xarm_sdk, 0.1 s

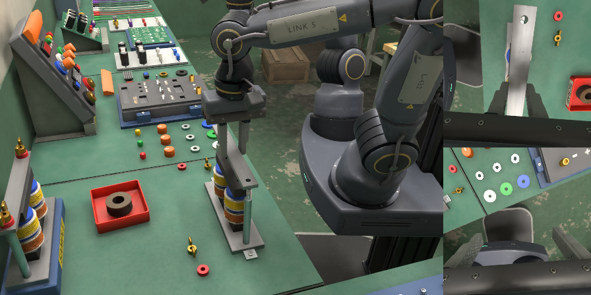R 360 -112 233, 0 0 -100, 0 -100 0, 110. L 373 249 173, 0 0 -100, 96 28 0, 27. Base. Camera 378 906 604, 2 -84 -55, -100 -2 0
right.set_servo_cartesian([360.2, -112.3, 233.3, 180.0, 0.1, 0.0])
right.set_gripper_position(850)
left.set_servo_cartesian([372.8, 248.7, 173.2, 180.0, -0.1, 106.5])
left.set_gripper_position(211)
base.move(0.0, 0.0, 0.0)

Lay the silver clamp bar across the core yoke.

right.set_servo_cartesian([360.0, -111.9, 233.4, 180.0, 0.1, 0.0])
left.set_servo_cartesian([372.6, 247.9, 171.6, 179.8, 0.0, 107.2])
left.set_gripper_position(0)
base.move(0.1, -0.1, 0.0)
